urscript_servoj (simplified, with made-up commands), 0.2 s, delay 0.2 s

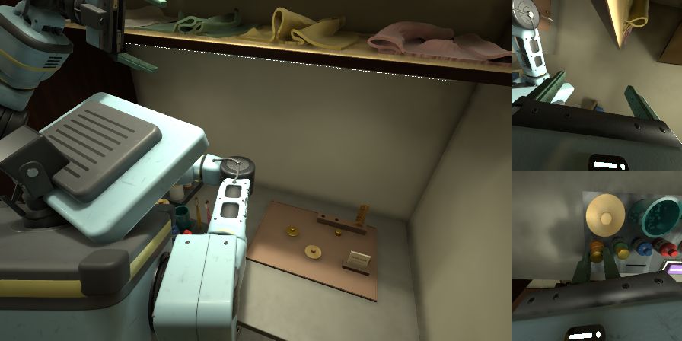R joints 115 10 -87 96 90 -93 92, 448 22 103, 0 0 -100, -11 -99 0, 22. L joints 143 2 -44 66 -55 72 -102, 355 -129 647, -22 -92 -32, -4 -31 95, 110. Torso joints 414. Base. Camera -203 -317 734, 82 -2 -57, 0 -100 3
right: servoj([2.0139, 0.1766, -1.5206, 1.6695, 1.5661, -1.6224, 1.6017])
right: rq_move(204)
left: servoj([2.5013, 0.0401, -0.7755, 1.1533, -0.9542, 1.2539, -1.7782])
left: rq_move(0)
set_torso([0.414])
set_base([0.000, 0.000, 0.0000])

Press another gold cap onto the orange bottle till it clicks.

right: servoj([1.9963, 0.1784, -1.5321, 1.6742, 1.5481, -1.6100, 1.6032])
right: rq_move(237)
